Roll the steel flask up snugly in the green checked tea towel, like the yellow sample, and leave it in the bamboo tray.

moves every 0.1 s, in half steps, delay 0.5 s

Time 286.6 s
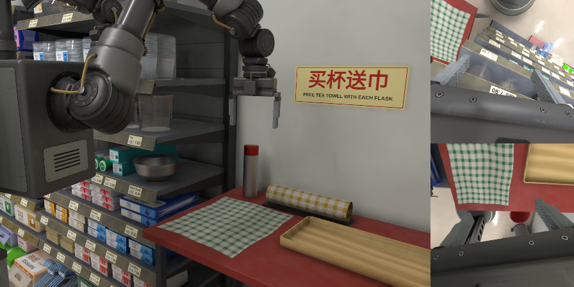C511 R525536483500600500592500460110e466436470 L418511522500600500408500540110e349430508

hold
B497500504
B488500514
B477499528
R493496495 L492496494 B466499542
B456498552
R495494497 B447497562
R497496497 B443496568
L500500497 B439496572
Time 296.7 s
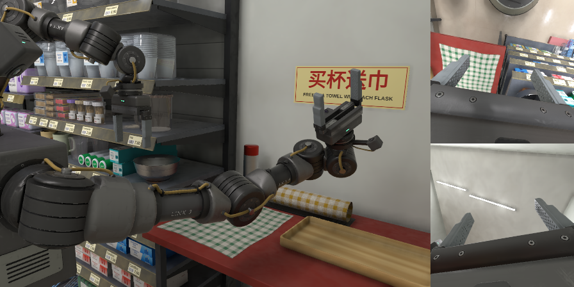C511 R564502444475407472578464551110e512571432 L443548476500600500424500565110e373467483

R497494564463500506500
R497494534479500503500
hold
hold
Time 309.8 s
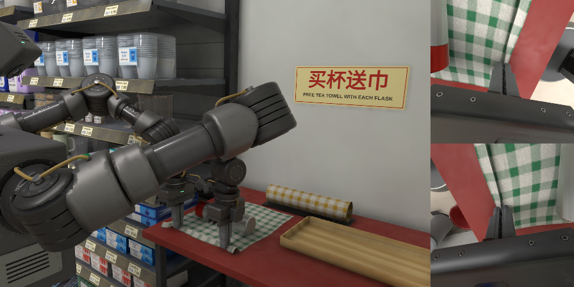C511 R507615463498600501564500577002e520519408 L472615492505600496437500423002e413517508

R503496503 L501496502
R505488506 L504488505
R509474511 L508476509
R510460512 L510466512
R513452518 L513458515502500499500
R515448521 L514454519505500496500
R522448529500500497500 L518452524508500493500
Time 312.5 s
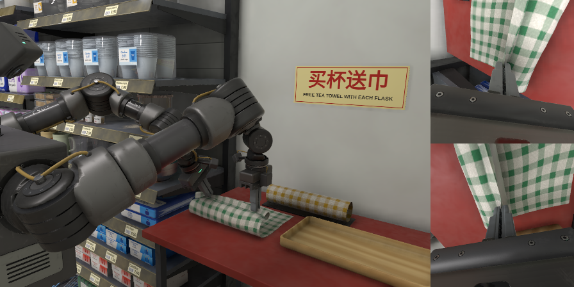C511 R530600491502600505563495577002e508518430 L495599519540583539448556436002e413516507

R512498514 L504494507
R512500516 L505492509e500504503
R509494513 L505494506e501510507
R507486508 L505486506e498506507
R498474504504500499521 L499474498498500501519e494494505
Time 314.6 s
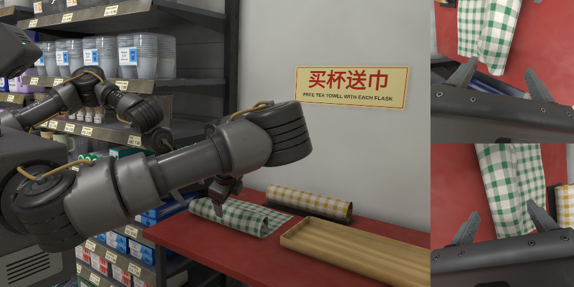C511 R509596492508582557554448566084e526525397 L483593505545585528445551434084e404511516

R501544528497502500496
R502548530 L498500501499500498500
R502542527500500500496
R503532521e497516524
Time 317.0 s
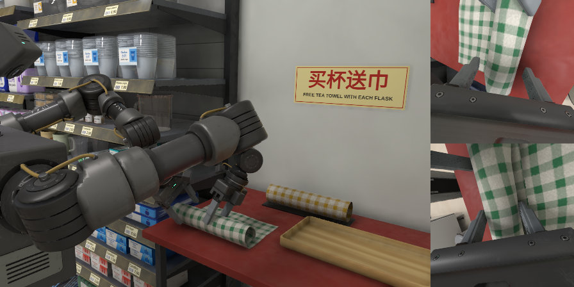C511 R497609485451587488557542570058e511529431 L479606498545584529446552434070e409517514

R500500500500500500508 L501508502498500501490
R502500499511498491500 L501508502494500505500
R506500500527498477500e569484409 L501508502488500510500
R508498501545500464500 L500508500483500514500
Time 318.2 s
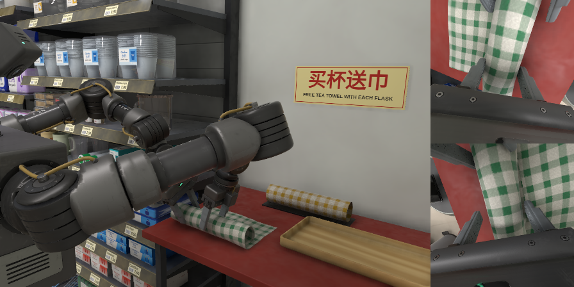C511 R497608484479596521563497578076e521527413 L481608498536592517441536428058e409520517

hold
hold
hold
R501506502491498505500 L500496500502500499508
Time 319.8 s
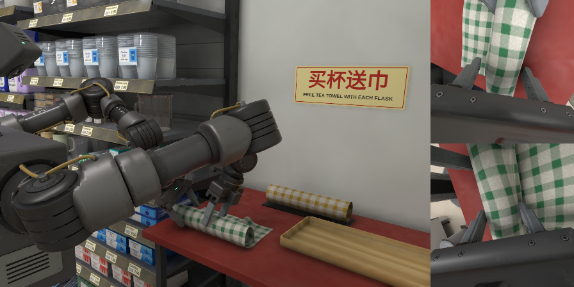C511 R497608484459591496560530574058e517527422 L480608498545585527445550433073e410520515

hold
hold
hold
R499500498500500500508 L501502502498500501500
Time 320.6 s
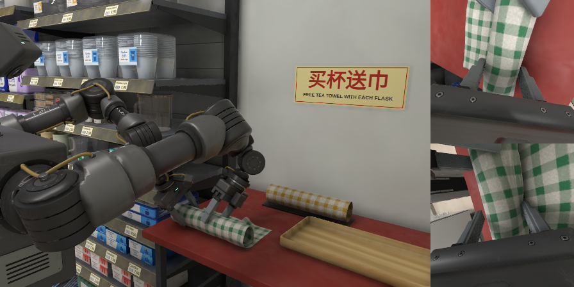C511 R496609484446582481555551566068e504530441 L480609498546584529446552434058e410520514

R501494504568500447500e567496363 L499504498480500517500
R498498504572500443500 L497504500482500516500
R498500501571500444497 L499504498485500513500
R500502503562500452500
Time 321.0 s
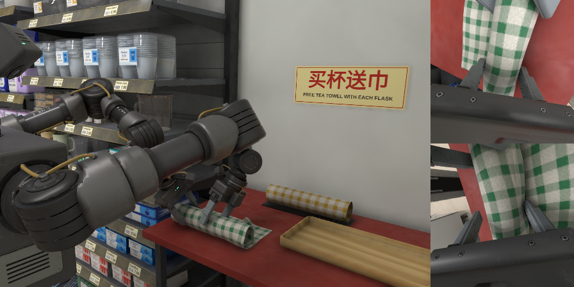C511 R497609483455589491558537572076e511528432 L481609498543587524444547432058e410520515

R500504503544500465474 L499504498
R500504503524500482500
R500504503 L499504498498500501510
hold
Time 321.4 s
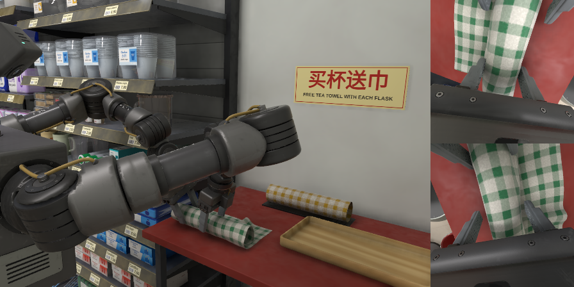C511 R497608484490594533562480576076e524528407 L481609498533593514440532427058e409520517

hold
hold
R501504502490500506490 L498498501502500499508
R500504500474500519500e490478519 L497492500508500493500
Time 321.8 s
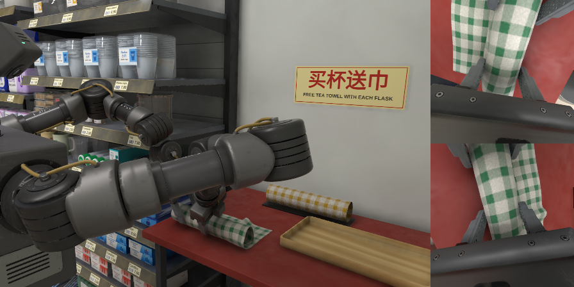C511 R497608484508582557555449566058e528533399 L480609498532594512439530426058e408521517

R500506500453500535500 L497490500515500487500
R499506498435500550500 L497494500520500483500
R497506497428500557500 L500500500521500482497
R496508495426500558500 L503504503518500484500
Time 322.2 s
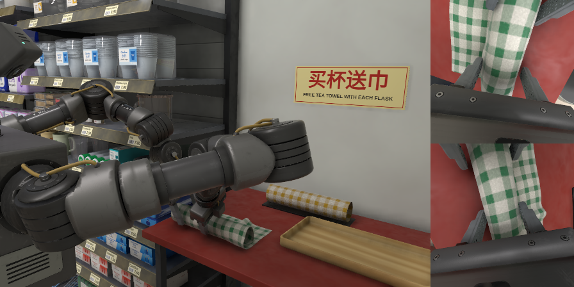C511 R497608484507582556555450567058e528533398 L480609498531594512439529426076e409521517

R496508493431500554500 L504504502514500488500
R493508492438500548500e417504640 L501504502509500495500
R493508495450502540500e405504635
R496504498468502525500 L501500502502500499500
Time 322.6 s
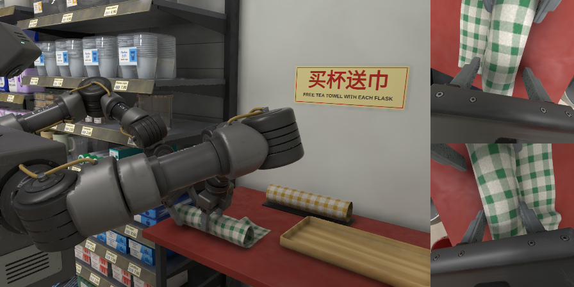C511 R497608485485595529562486577058e525529405 L480608498539590521442542430076e408519516

R497504500
hold
R499504498498500501500
hold
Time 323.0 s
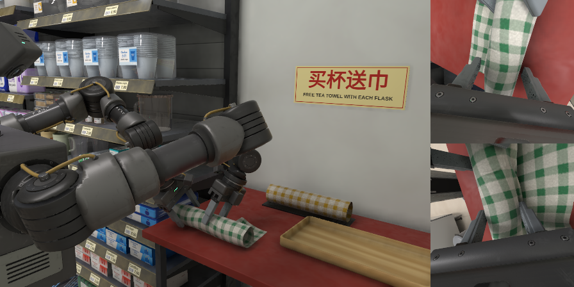C511 R497608484450585486556544570058e509528435 L480609498545585528446551434073e410519514

hold
L500500500
L502500499500500500477
R497508500 L500502500
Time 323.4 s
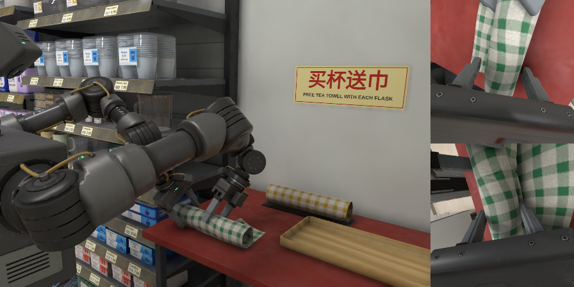C511 R496608484446582482555551567058e504529440 L480608498546584529446552434073e410519514

R496510501499500498510 L501504502
hold
hold
hold
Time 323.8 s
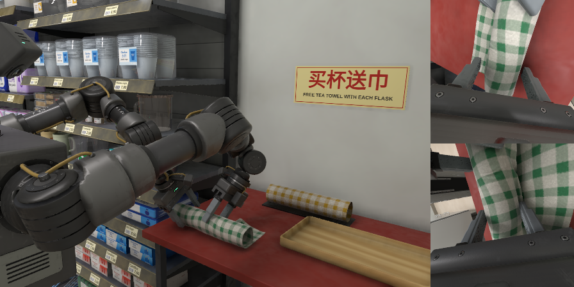C511 R496608484446582481554551566058e503529441 L480608498546584529446552434073e410519514

R500502497503500497508 L500502500498500501500
R502500499519498486500 L500502500492500507500
R506502500538498470500e582486387 L501502502486500512500
R508496501554500456500 L502502499482500516500
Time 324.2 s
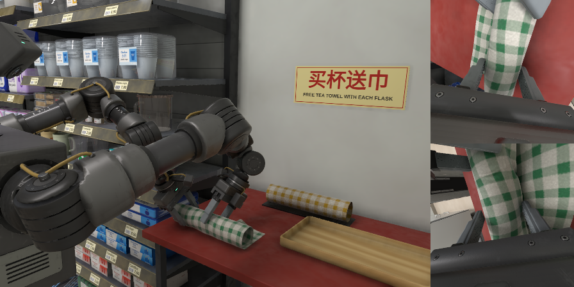C511 R496609484446582481555551566068e503529441 L480609498546584528446552434058e410519514

R504490502563500451500 L500502497480500517500
R500492503569500446500 L497502497480500517500
R498498504574500442497 L497502500482500516500
R498502504568500447500e530516424 L499502498488500510500
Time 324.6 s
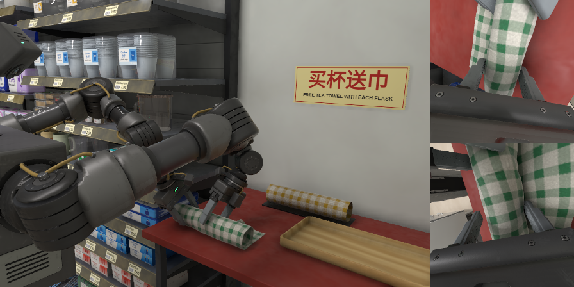C511 R496609484452587487557543570076e507529437 L480609498544586526445549432058e410519514

R498502504557500456500 L500500500
R500502503535500473477
R500504503 L498500501500502500510
hold
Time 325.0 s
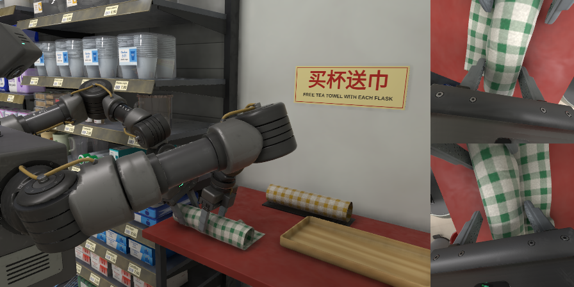C511 R497609484489594532562481576076e524528405 L480609498533594513440531426058e409521517

hold
hold
L500500500500500500508
R500506500487498509500 L500496500505500496500
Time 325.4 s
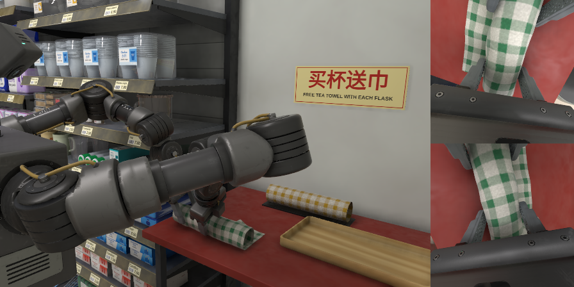C511 R497609485507582556555449567058e527531399 L480609498531595511439528426059e409521517

R500506500471498522500 L497492500511500491500
R499508498452500536500 L497492500518500484500
R499508496440500547500 L497496500521498482497
R498506494434500552500e465484585 L500502500521500482500
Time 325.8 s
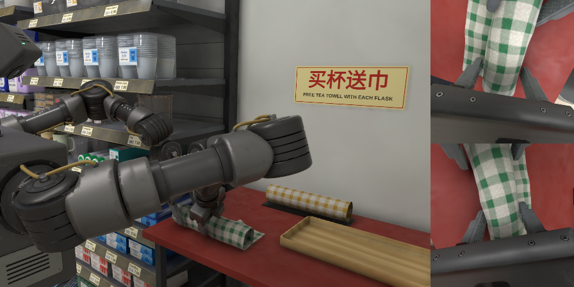C511 R497609485508582557554449566058e527531399 L480609498531594511439528426075e409521517

R498506494432500553500 L504506502518500484500
R496506495438500548500 L504506502512500490500
R495504497449502539500 L501502502505500496477
R495504497467502526500 L501502502
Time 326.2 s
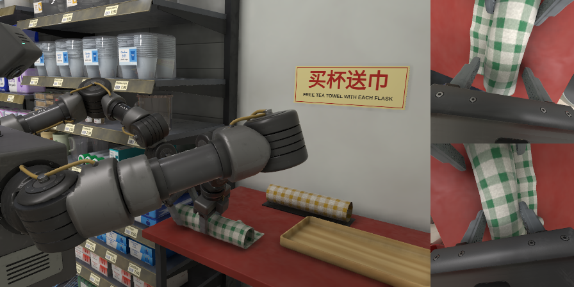C511 R497609485493592539561473575058e526529402 L480608498538591519442539429077e408520517

R495504497485500513510
L503502500
hold
hold
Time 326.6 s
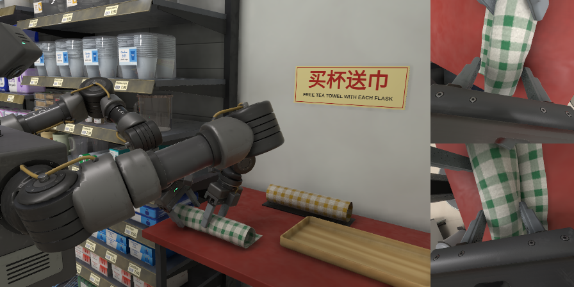C511 R497609484462592500561525575058e518527420 L480609498546584528446552433067e410519514

R498498501500500500508
R501496502511500491500 L500502500495500504500
R506492500526500478500 L500502500489500509500
R507492499544500462500 L499502498482500516500
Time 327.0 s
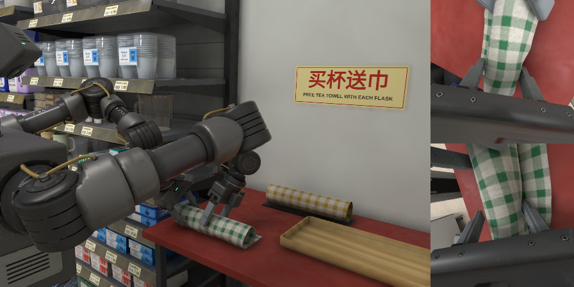C511 R496610484455589492559537572068e513529429 L481609498546585528446551433059e410520514

R504494499557500453500e552490386 L499502498477500520500
R500496500565500450500 L497502497479500518500
R497498503565500450497 L499502498480500517500
R497502503559500455500
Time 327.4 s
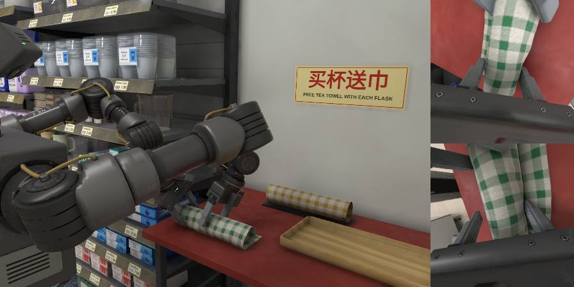C511 R496610484458591495560532574076e514529428 L481609498545585527445550433059e410520514

R500504503547500462500 L500502500494502505500
R501504504530500477475
R500504503 L499502498498500501510
R498506501503498497500 L498502501500498500509
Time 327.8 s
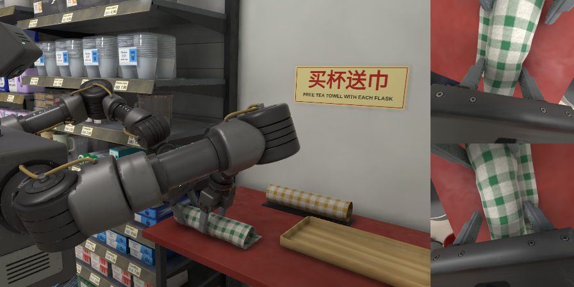C511 R497609484488594531562483577076e523527408 L480609498534593515441534427059e409521517

hold
hold
R500506500496500501500 L501500502500500500508
R500506500485500510500e495486510 L500496500505500496500
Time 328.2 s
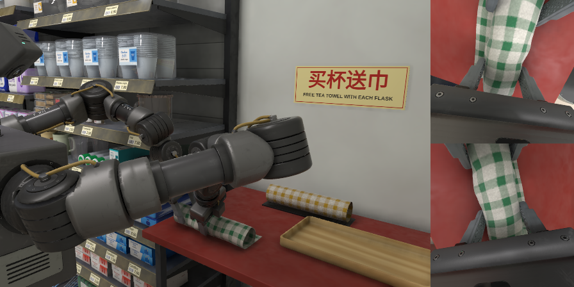C511 R497609485508582557555449567059e527532399 L480609498531594511439529426059e408521518

R500506500470500523500 L497492500511500491500
R499508498452500536500 L497492500517500486500
R498508494440500547500 L497496500521500482497
R498508494432500553500 L500502500521500482500
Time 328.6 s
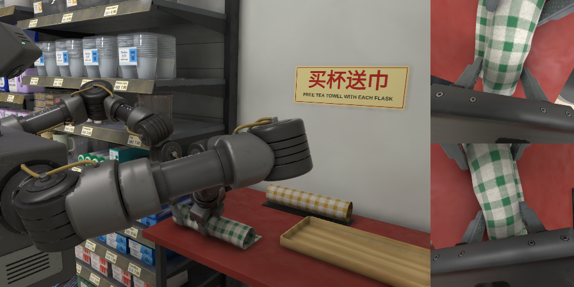C511 R497609485508581558554448566059e527532399 L480609498531594511439529426068e409522517

R498508494431500554500e455496607 L504504502518500484500
R496508495438500548500e446500612 L504504502512500490500
R495506497450500540500
R495504497467502526500
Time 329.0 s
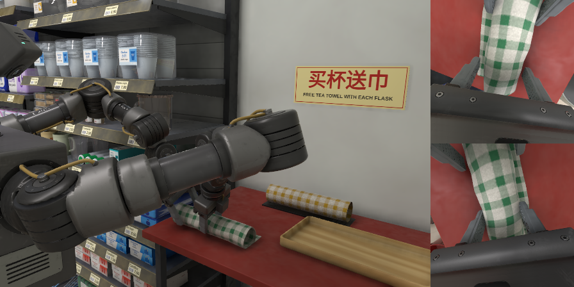C511 R497609485494592539561472575059e526529402 L480608498537591519442539428076e408520517

hold
hold
hold
hold
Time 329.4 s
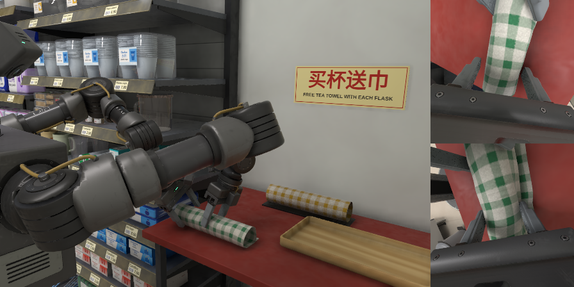C511 R497609484459591497560529575059e515528425 L480609498546584528446552434073e410520514

L501500502500500500477
L501502502
R499504498498500501510 L503504500
R497504500498500501509
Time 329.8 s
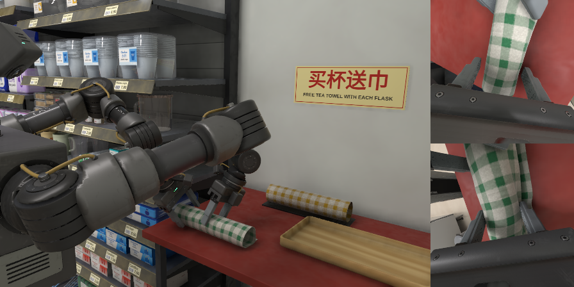C511 R496609484455589492559536572059e513528429 L480608498546584528446552434073e410519514

R497504500
L500502500
R500498500502500499508 L500502500498500501500
R503496500514500488500 L500502500494500505500
R504492499532500475500 L500502500486500512500
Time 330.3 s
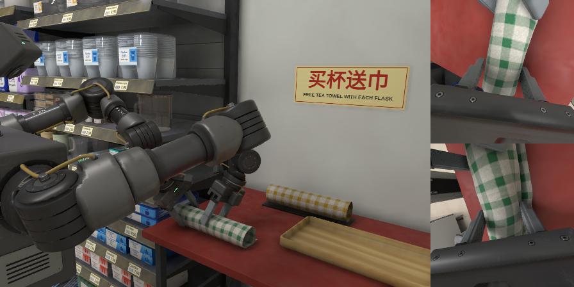C511 R496609484455589492559537572065e513528429 L480609498546584529446552434059e410520514

R504492499548500461500 L499502498480500517500
R503494500559498452500e549490389 L499502496477500520500
R500498503565498450500 L497502497479500518500
R497498503565500450497 L499502498482500516500
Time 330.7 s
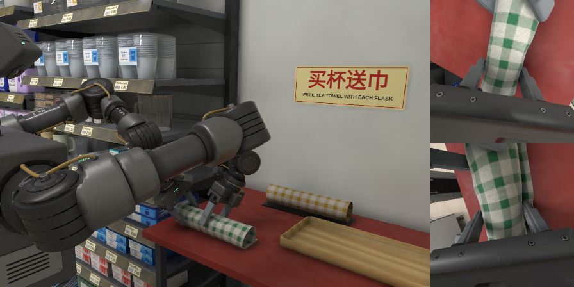C511 R496610484455589492559536572072e514529427 L481609498545585528446551433059e410520515

R498502501557500456500 L500502500489502509500
R500504503545500464474
R501504504527500479500
R500506503 L500502500498500501510
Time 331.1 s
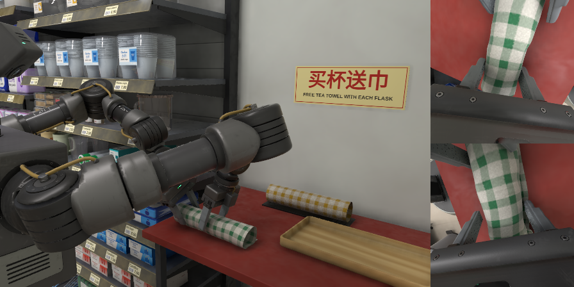C511 R497609484477596517563501578076e522528412 L481609498538591519442539428059e409521517

L500502500498498501509
hold
hold
R500504500496500501500 L500498500502500499508
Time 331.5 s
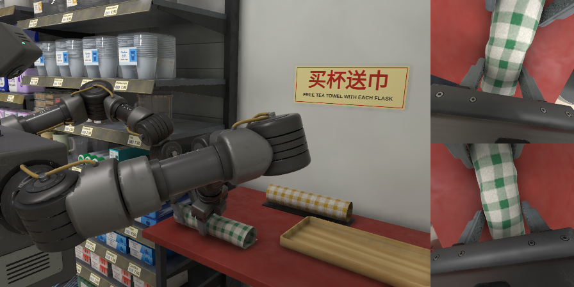C511 R497609484505585553556454569060e527531400 L480609498531594511439529426059e409522518

R500506500481500514500 L498494501506500495500
R500506500461498528500 L497492500512500490500
R499508498441498545500e478472554 L497492500518500484500
R499508496428500554500 L499498498521500482497
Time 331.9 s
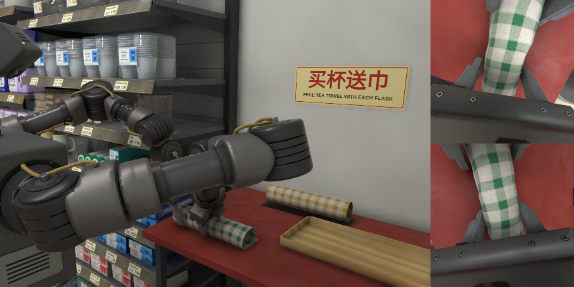C511 R497609485508582557554448566059e528533399 L480609498531595511439528426068e409522517

R496508493423500558500 L501502502520500483500
R496506493425500557500 L503506503517500486500
R495506494434502552500 L503504503511500491500
R493506495446502544500
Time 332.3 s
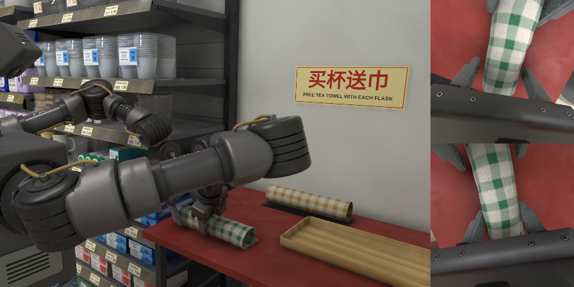C511 R497609485500588548558461571059e527531401 L480608498534593515440533427076e408521517

R493502498462502530500 L500502500502500499477
R494502502481502514500 L501504502
R496502501494500505510
R497502500498500504509
